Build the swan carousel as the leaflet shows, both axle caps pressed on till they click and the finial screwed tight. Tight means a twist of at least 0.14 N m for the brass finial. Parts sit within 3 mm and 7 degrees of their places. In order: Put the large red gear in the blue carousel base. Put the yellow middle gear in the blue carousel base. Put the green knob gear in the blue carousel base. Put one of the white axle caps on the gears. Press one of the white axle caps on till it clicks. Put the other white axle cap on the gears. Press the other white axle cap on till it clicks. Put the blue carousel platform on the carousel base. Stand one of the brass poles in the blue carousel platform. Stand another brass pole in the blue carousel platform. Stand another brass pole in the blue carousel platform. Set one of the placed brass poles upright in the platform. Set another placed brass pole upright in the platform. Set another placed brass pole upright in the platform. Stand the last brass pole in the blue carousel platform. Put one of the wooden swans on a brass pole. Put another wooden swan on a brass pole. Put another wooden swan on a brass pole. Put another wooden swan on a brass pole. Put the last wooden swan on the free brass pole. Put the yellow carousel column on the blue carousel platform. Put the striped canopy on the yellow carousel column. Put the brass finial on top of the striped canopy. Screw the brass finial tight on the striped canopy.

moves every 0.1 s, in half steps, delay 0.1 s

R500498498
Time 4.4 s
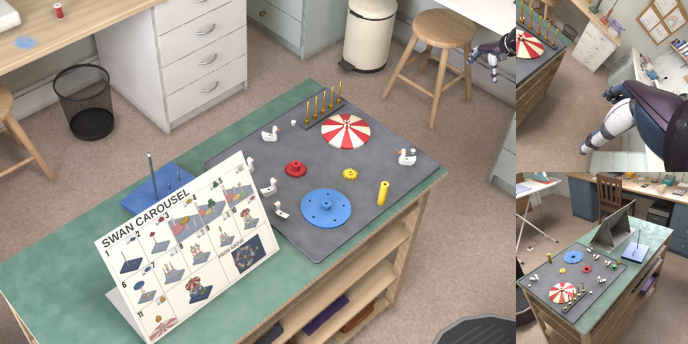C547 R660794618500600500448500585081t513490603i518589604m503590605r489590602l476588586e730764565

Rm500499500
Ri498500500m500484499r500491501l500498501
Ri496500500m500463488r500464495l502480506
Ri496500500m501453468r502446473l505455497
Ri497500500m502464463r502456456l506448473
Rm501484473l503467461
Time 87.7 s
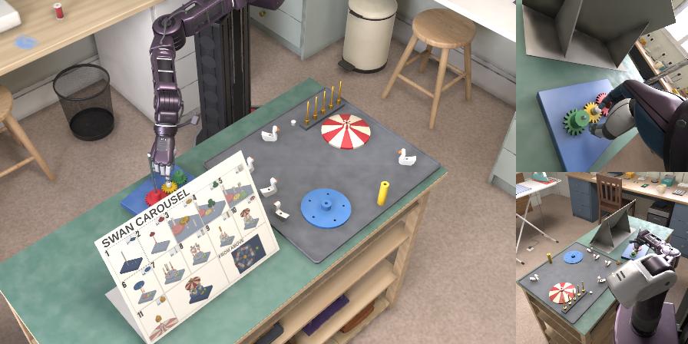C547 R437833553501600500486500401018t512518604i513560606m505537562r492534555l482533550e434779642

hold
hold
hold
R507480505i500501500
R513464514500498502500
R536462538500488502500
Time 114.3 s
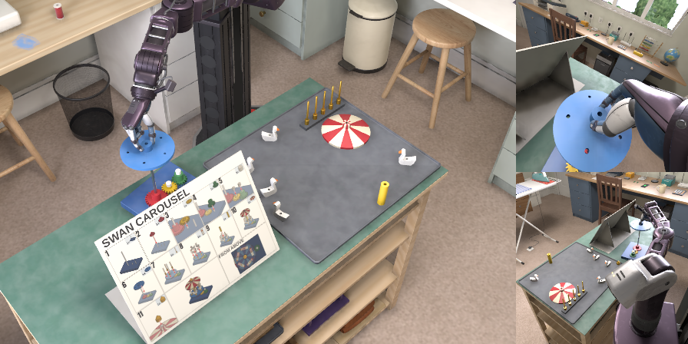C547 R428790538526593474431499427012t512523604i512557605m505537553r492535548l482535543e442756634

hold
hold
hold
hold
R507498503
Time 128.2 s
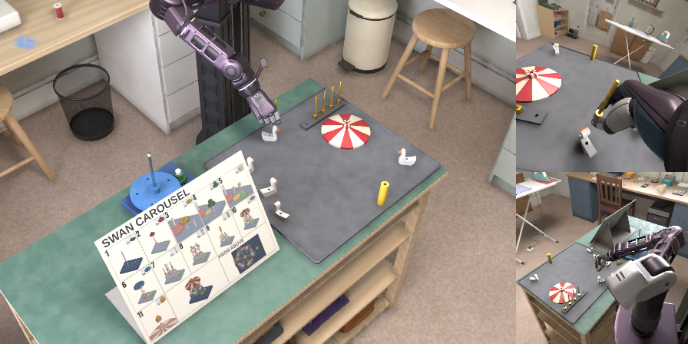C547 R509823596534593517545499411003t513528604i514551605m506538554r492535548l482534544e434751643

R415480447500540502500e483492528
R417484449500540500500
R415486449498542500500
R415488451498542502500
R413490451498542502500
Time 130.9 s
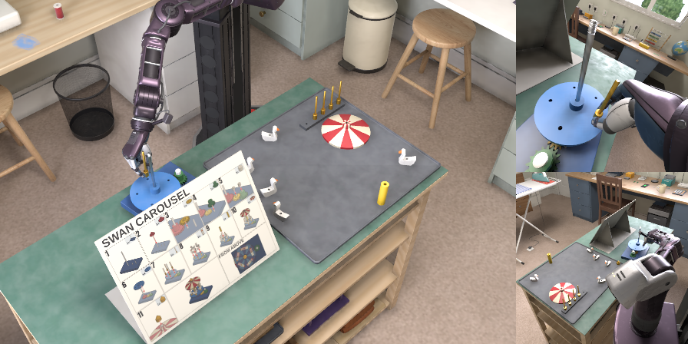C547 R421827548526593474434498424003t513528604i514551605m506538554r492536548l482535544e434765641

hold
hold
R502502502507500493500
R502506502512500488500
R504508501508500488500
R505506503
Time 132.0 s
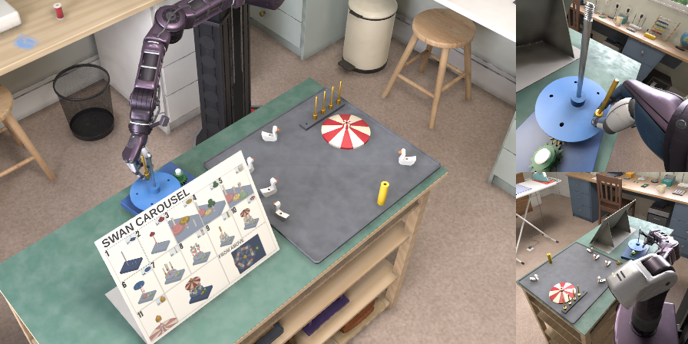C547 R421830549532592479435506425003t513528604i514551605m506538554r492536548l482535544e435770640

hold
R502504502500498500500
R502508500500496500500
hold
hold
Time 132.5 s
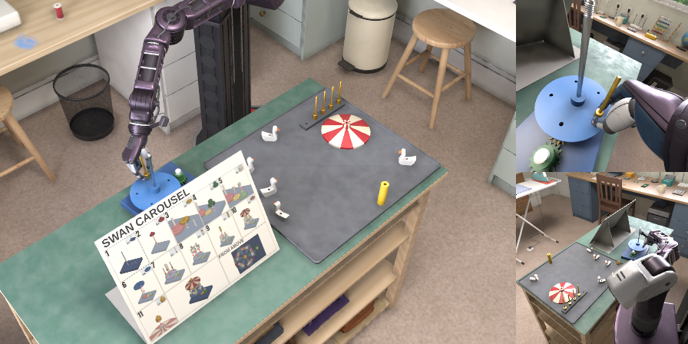C547 R421831549533592479435506424003t513529604i514551605m506538554r492536548l482535544e435771640

R503500504500498500500
hold
hold
hold
R502494502
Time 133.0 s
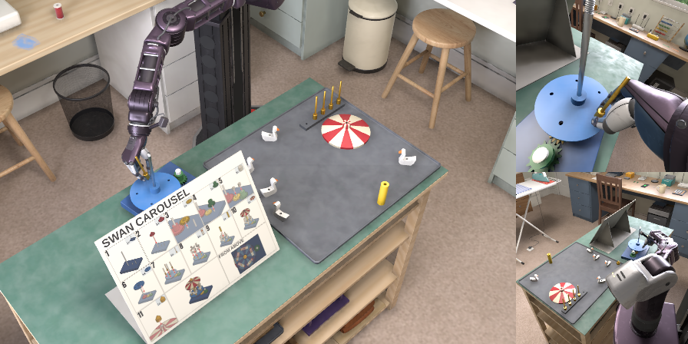C547 R421831549533592480437506423003t513529604i514551605m506538554r492536548l482535544e435772640

R502486502
R505480503t501505499i500496499
R507476503t501503500i499498500m500499501l500499501
R505482503t501503499m500499502r500500501
R505490503i500497499r500499502l500499502
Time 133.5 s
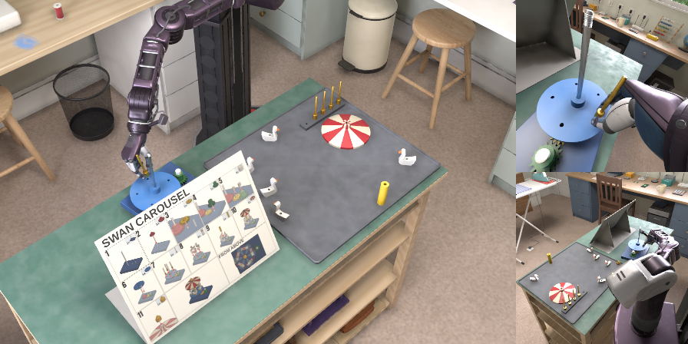C547 R421828549533592480436506423003t513528604i513552605m506538554r492536548l482535544e434770640

Rt501504499i501495499m500500502
hold
hold
R502504502495502515500
R504510501491502526500
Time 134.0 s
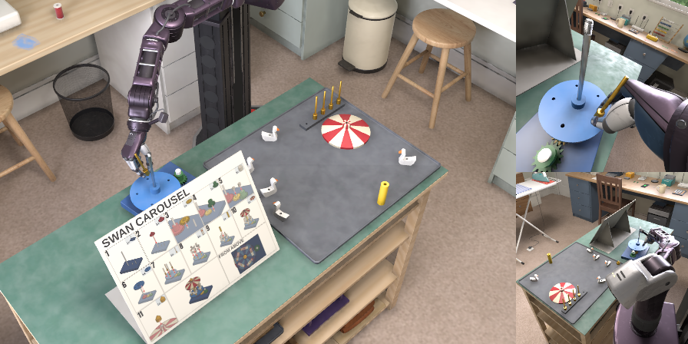C547 R421827549533592480437506423003t514529604i513551605m506537557r492535550l482534546e434769641

R509510502
R509504502497498507500
R505500503t499504499
hold
hold
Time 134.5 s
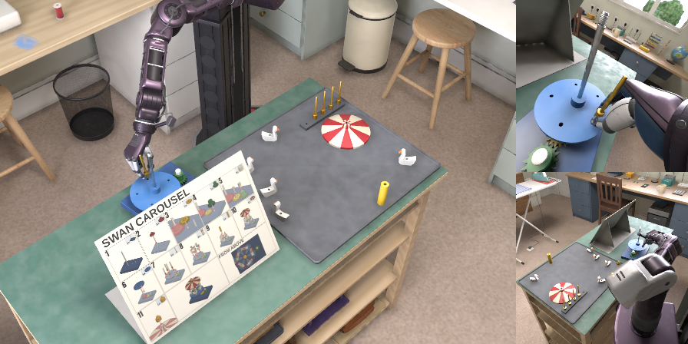C547 R421829548522594476436496423003t514528604i513551605m506537557r492535550l482534546e435764640

R502502502
R502508502500500498500
R502510502
R505510503
hold
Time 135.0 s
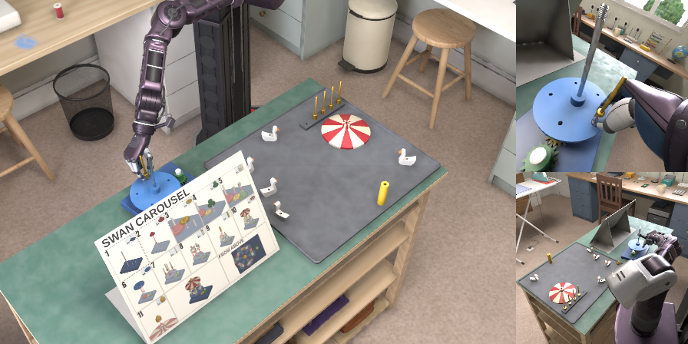C547 R421830548523594476436496423003t513528604i513551605m506537557r492535550l482534546e435766640

hold
R502498502
hold
hold
hold
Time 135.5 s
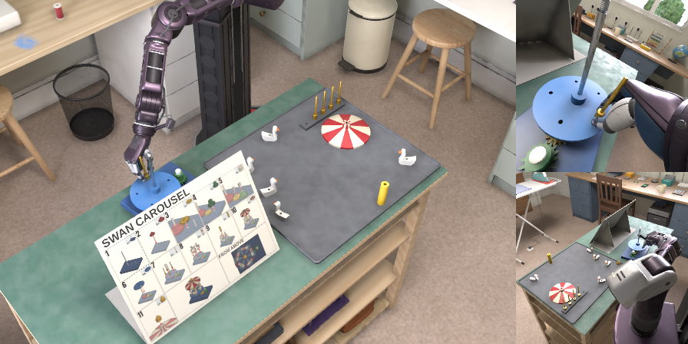C547 R421831548523594476436496423003t513528604i513551605m506537557r492535550l482534546e435766640

R502502502500498502500
R502506502500496502500
R502506502500496500500
hold
hold
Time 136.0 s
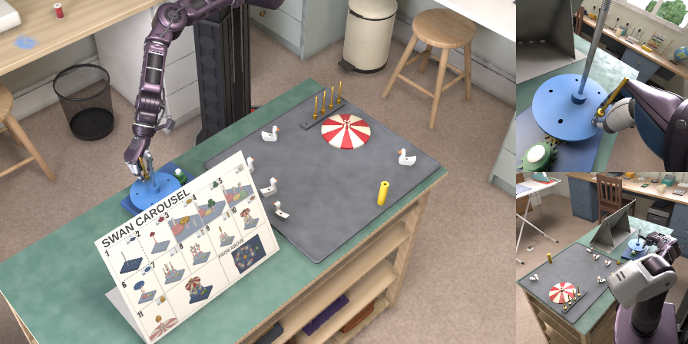C547 R421832548524594476438496422003t513529604i513551605m506537557r492535550l482534546e435768640

Ri500494498
Rt500505499i501493498
R502500502t500506498i501492497m500500499r500501499l501500499
R502494502t500507498m500500498
R502486502i501492498r500501498l500501499
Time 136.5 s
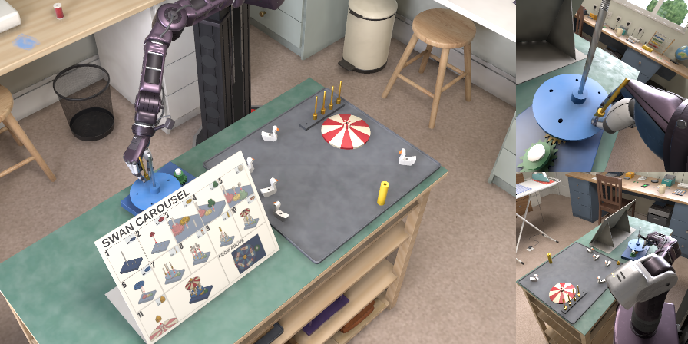C547 R421832548524594477438496422002t513529604i513551605m506537557r492535550l482534546e435768640

R505478503t500506498i501494498l500501499
R507478505t500504499i500496499r499500500
R505486503m500500501l500500501
Rm500500502r500499502
Rl500499501
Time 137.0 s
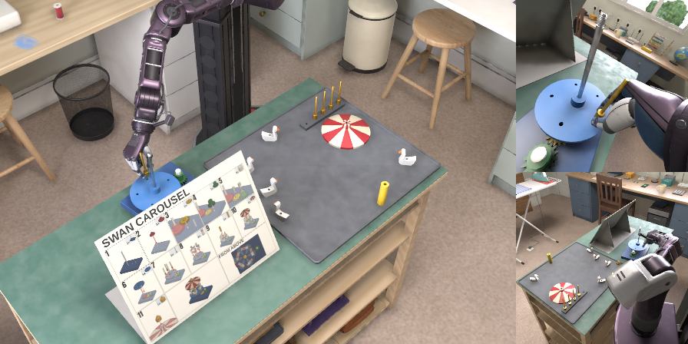C547 R421828549524594477438496422003t513528604i513551605m506537555r491535549l482535544e434765641

R505498503
hold
hold
R500502500506500499500
R500506500510500498500
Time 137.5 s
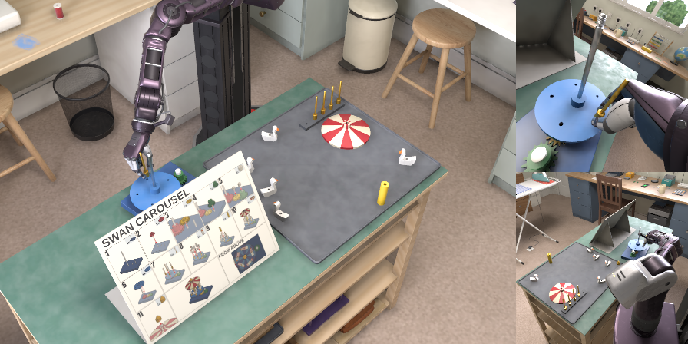C547 R421828549524594477438496422003t513528604i513551605m506537557r492535551l482534545e434765641

R502508500508500499500
R502506502
R502506502
R505508503
R504506501
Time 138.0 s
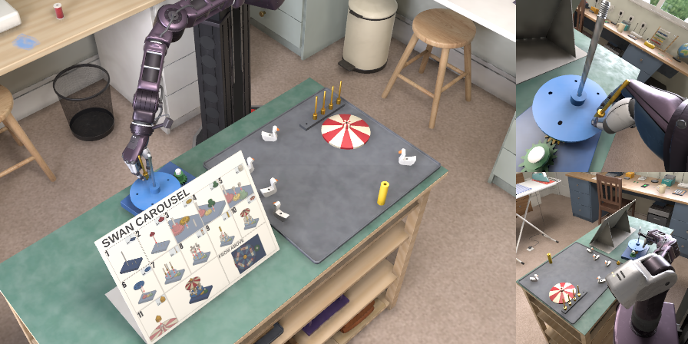C547 R421830548525595481438501422003t513528604i513551605m506537557r492535551l482534545e436768639

hold
hold
R503498504
hold
R503500504
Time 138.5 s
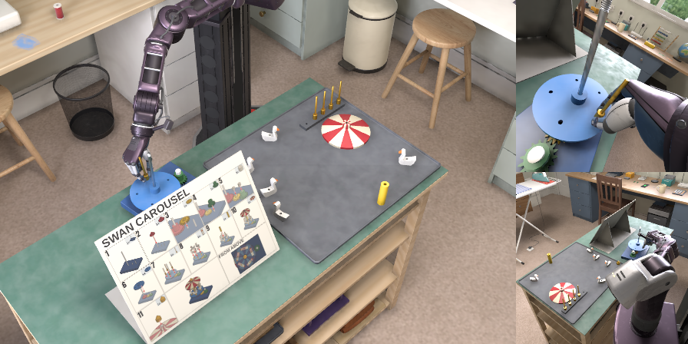C547 R421832548525595481438501422003t513528604i513551605m506537557r492535551l482534545e436769639

R503504504
R504506501
R502504502
hold
Rt500506499i501495499
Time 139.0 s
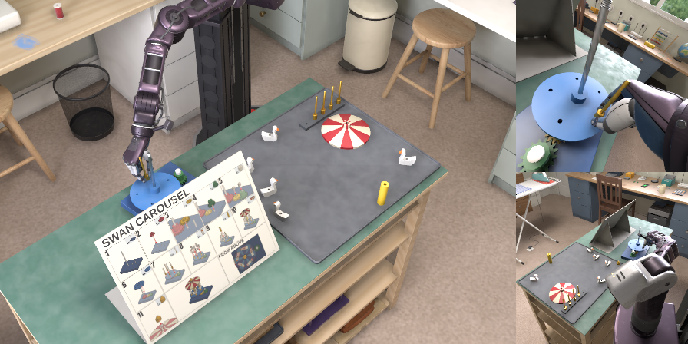C547 R421832548525595481438500422003t513528604i513551605m506537557r492535551l482534545e436769638

Rt500506498
Rt500508498i501493498m500500499r500500499
R504498501m500500498r500501498l500501499
R505492503
R505482503
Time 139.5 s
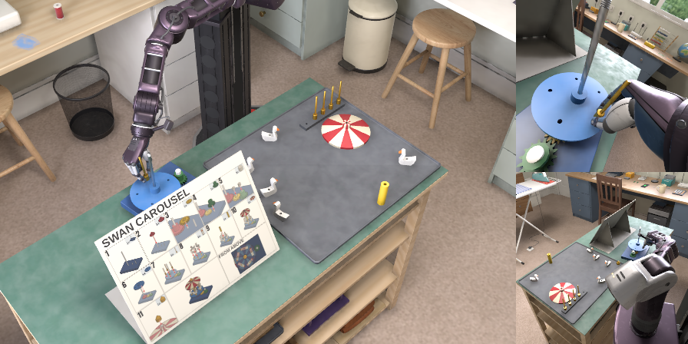C547 R421832548525595481438500422003t513528605i513550605m506537556r492535550l482534545e436769638

R503476504t500505499i501495499
R505480503i501496499m500500501r500500501
Rr500499501l501499501
Rm500500502
R502498502r500500501
